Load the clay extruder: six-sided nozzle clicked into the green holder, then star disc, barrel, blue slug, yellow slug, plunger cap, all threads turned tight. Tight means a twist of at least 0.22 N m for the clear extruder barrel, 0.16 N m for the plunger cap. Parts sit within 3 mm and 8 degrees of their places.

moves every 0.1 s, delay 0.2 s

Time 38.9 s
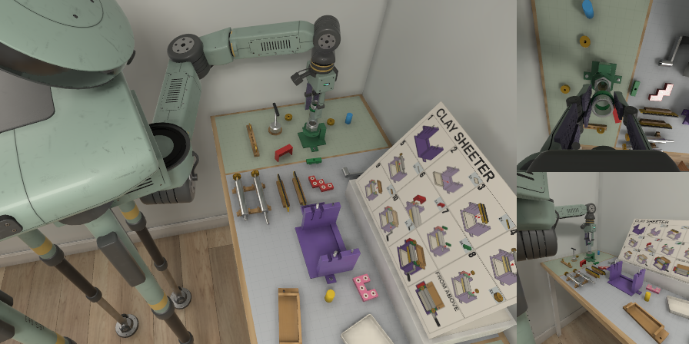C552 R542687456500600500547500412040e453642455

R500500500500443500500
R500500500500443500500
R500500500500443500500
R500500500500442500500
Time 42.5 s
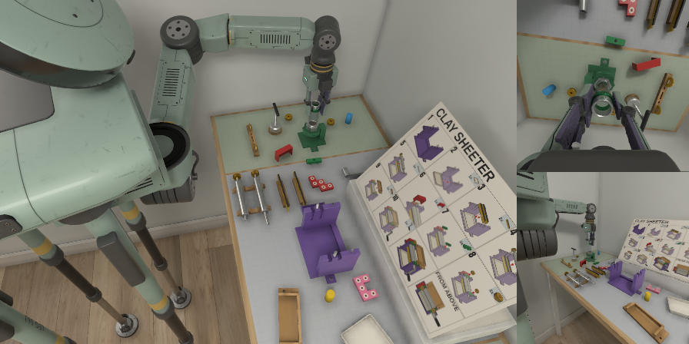C552 R542687456500600500401500488032e451630452

R500500500500557500500
R501500500500557500500
R501500500499558500500
R501500500499557500500
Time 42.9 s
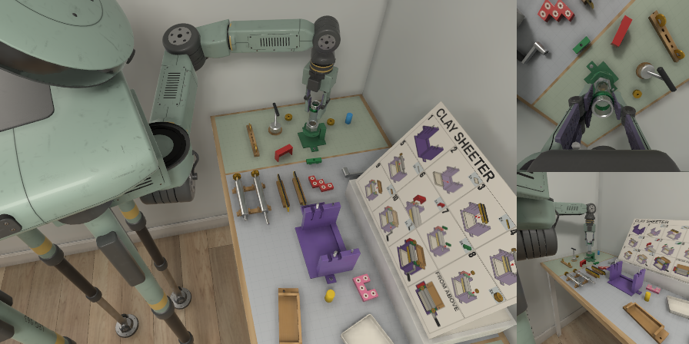C552 R542687456500600500426500568032e452635453

R501500500500557500500
R501500499500557500500
R500499499500557500500
R500499499499557500500
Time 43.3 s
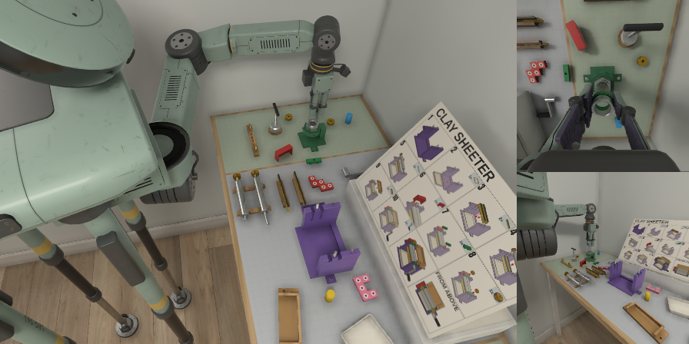C552 R542687456500600500503500600032e452640454

R500499499499557500500e500497499
R500499499499558500500
R500499499500558500500
R500499499500558500500
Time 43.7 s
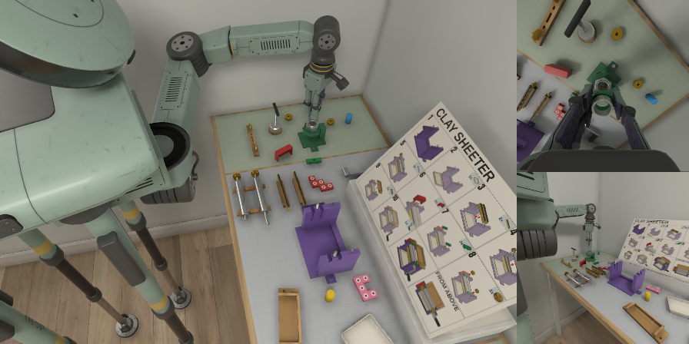C552 R542687456500600500577500564032e453640454

R500499499500558500500e500498500
R500499499500558500500e499492499
R500499499500558500500
R500499499500558501500
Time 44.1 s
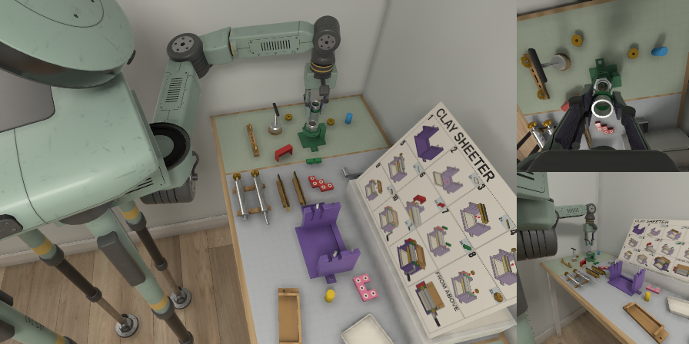C552 R542687456500600500599500484032e453641455

R500499499500557501500
R499499500499557500500
R500499500499553500500
R500499500500534500500
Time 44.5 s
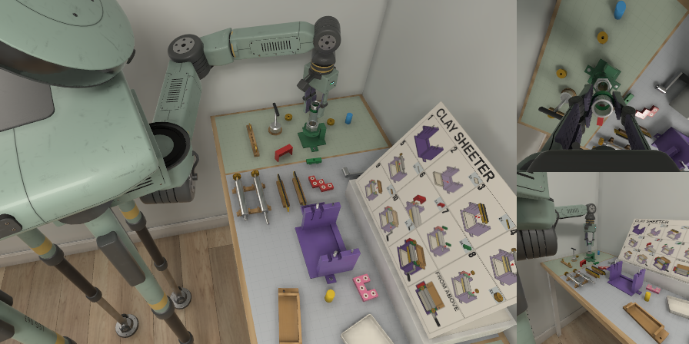C552 R542687456500600500561500421032e453643455

hold
R500499500500502500500
hold
hold
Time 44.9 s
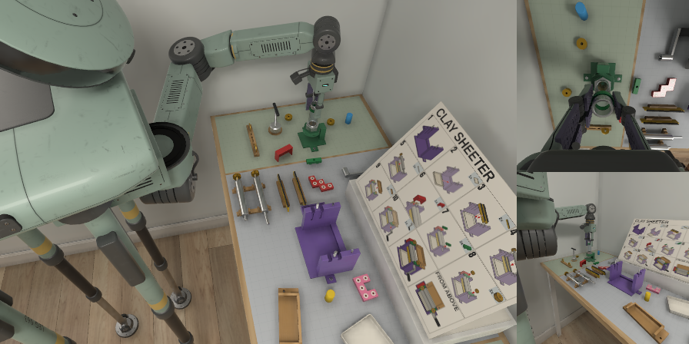C552 R542687456500600500524500403032e453645455

hold
hold
R500498500
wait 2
R500498500500493500508
R500498500500484500500
R500499500500467500500
R500500500500451500500
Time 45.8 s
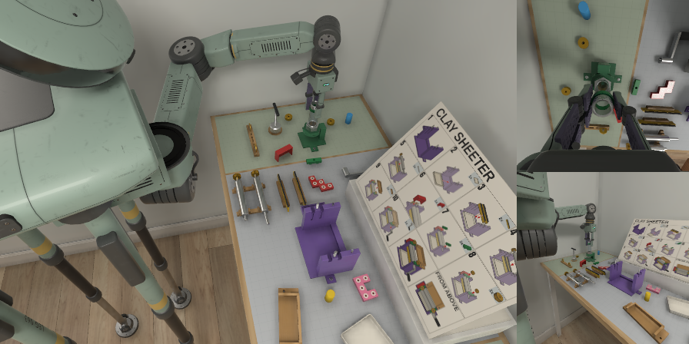C552 R542686456500600500535500406039e454644455

R499500500500444500500
R499500500500443500500
R500500500500442500500
R500500500500443500500
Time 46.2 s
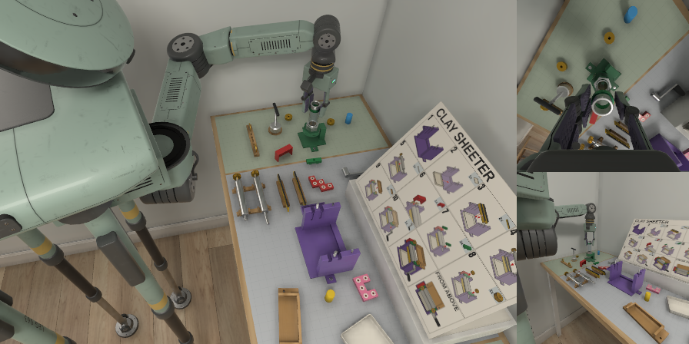C552 R542687456500600500586500449040e453642455

R500500500500442500500
R500500500500444500500
R500500500500442500500
R500500500500443500500
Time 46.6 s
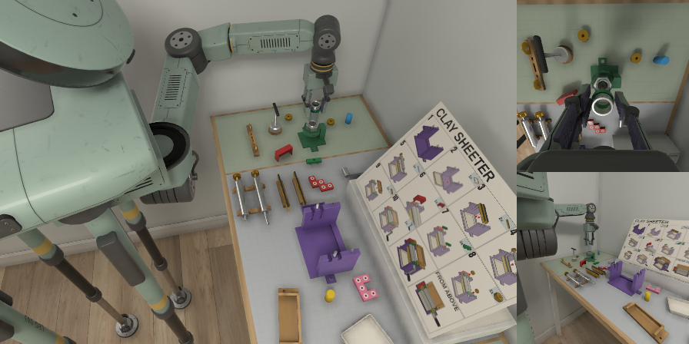C552 R542687456500600500591500541040e452636454

R500500500500443500500
R500500500500442500500
R500499500500442500500
R500500500500442500500
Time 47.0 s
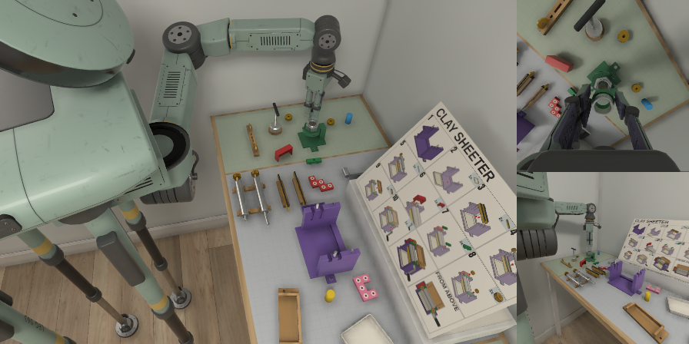C552 R542687456500600500529500596040e452631452

R500500500500444500500
R500500500500442500500e500498499
R500499500500442500500
R500500500500442500500e500502501
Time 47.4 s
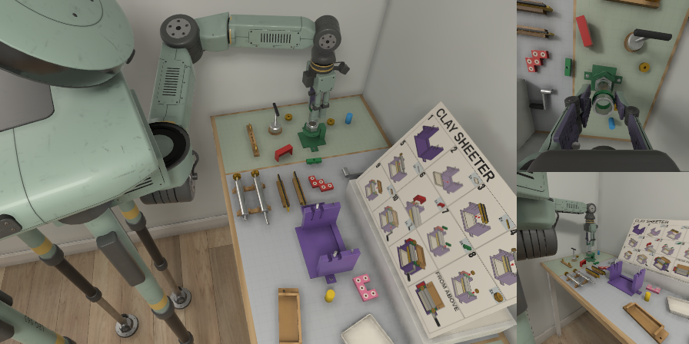C552 R542687456500600500456500590040e452627451

R500499500501444500500e500503501
R500501500500443500500
R500500500500442500500e500500500
R500499500500443500500e500502501
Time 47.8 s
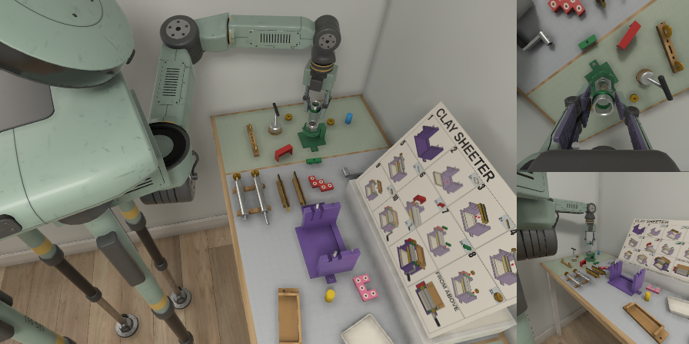C552 R542687456500600500403500525040e451628451

R500501500500444500500
R500500500500443500500e501502501
R500500500500442500500
R500501500500446500500
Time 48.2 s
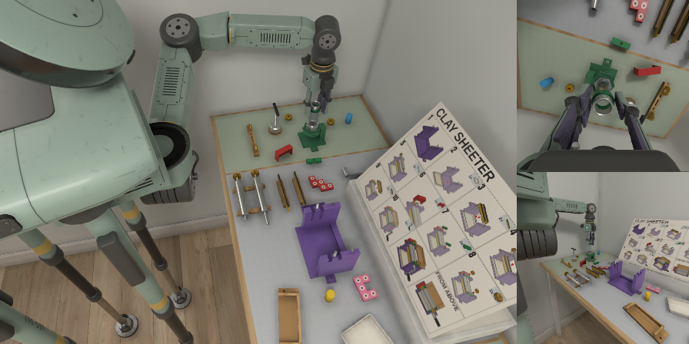C552 R542686456500600500424500436040e451627451

R500499500500466500500
R500499500500488500500
hold
hold
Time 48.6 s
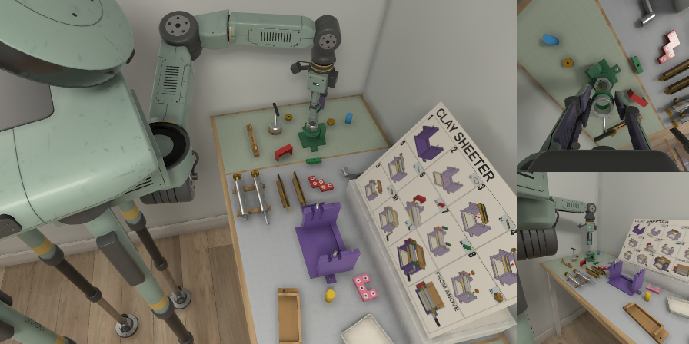C552 R542686456500600500466500406040e452624450

hold
hold
R500501500
hold
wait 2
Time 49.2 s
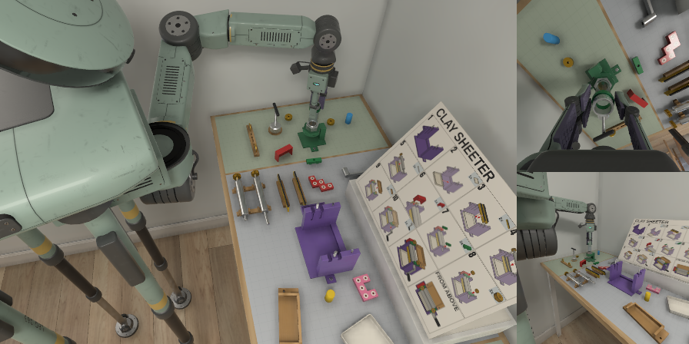C552 R542687456500600500466500406040e452624450

R500500500500507500489
R500500500500516500500e500508503
R500500500500533500500
R500500500500548500500
R500501500500556500500
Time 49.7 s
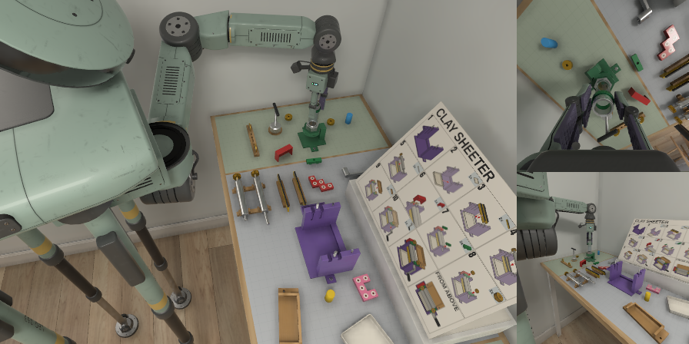C552 R542687456500600500455500411036e452626451

R500501500500557500500
R500500500500557500500
R500500500500557500500
R500500500500557500500
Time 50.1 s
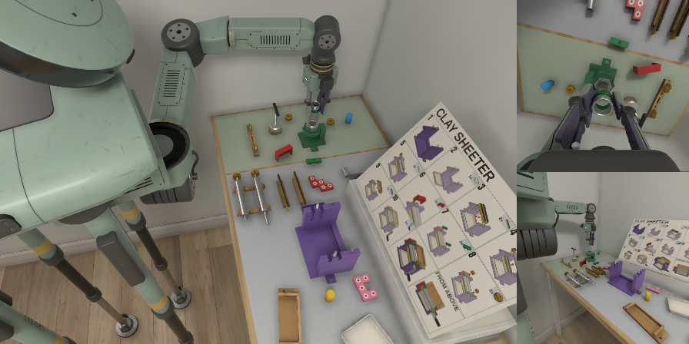C552 R542687456500600500402500478032e452632453

R501500500500558500500e503514503
R501500500500559500500
R501500500500558500500
R501500500500556500500
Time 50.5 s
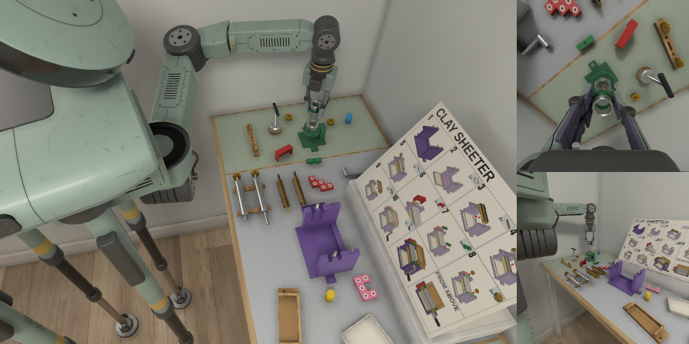C552 R542687456500600500420500560032e452638454

R501500500500557500500
R501500500499558500500
R501500499500557500500e501495499
R501500499500557500500
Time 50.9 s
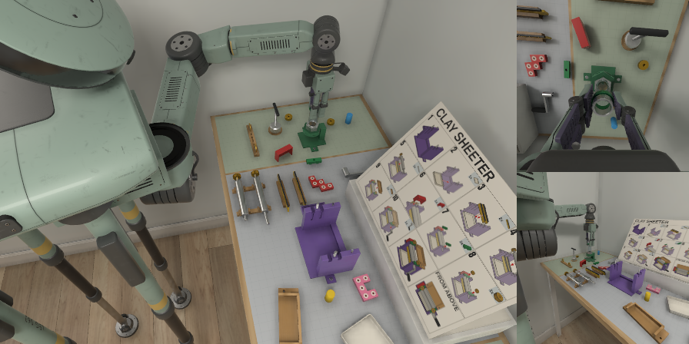C552 R542687456500600500493500600032e453642455

R501500499500557500500
R501500499499557500500
R501500499499559500500e500499500
R500500499500558500500e499492499
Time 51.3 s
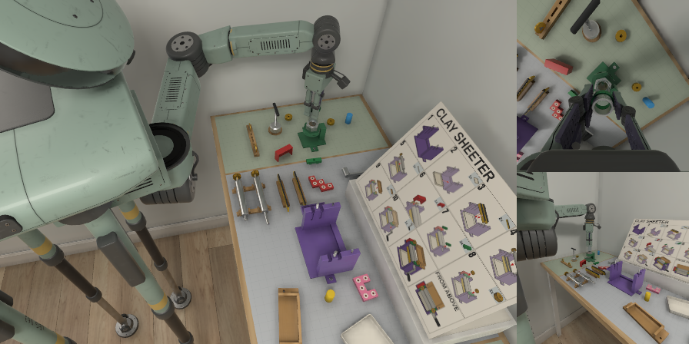C552 R542687456500600500562500579032e453641455

R500500499500558500500
R500500499500558500500
R500499499500559500500e501502500
R500499499500558500500e500491498
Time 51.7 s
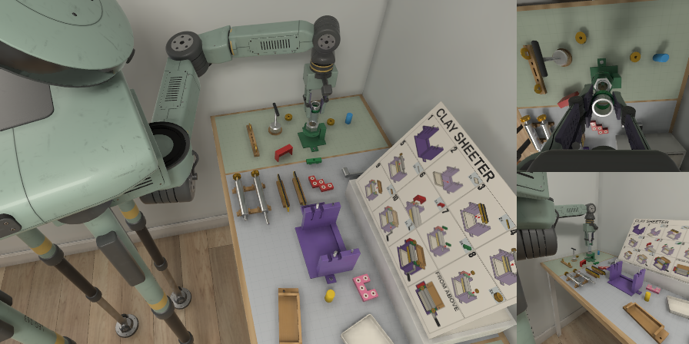C552 R542687456500600500600500505032e453641455

R500499499500558500500
R500499499500558500500
R500499499500553501500
R500499499500533500500
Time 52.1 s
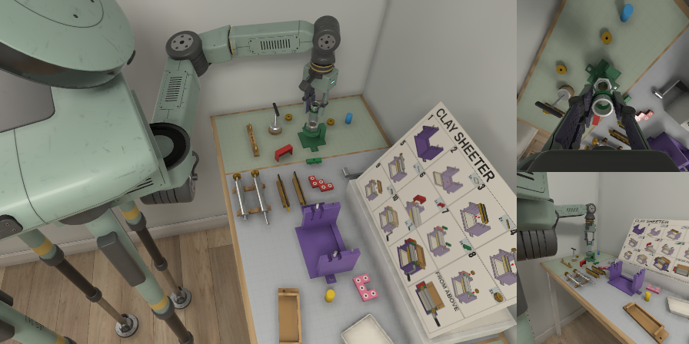C552 R542687456500600500568500426032e452640454

R500499500500513500500
hold
hold
hold
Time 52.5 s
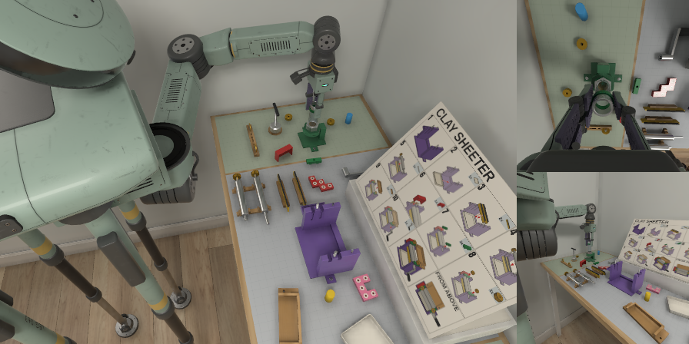C552 R542687456500600500523500403032e453642455

hold
hold
R500498500
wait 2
R500498500500494500510
R500498500500484500508
R500499500500468500500
R500501500500454500500
